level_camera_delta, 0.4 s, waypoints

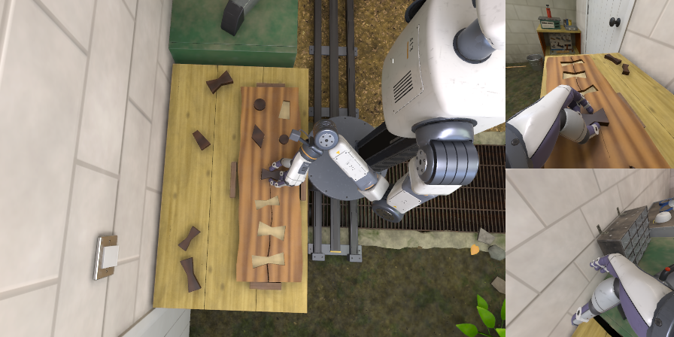R -30 694 626, -83 45 -33, -38 -1 93, 96, tips 15 -12 123, 21 106 124, 4 106 125, -13 107 122, -28 104 102. L 70 1059 165, -65 76 5, 5 -2 100, 13, tips 17 -27 124, 17 -65 124, 7 -45 64, -10 -42 57, -22 -41 51. Base. Camera 1974, 1 98 17, 100 -1 0

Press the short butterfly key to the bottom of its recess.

R500500500 L497482518506500499505t499503501i499496501m500501509r500501508l502502507 B500500500
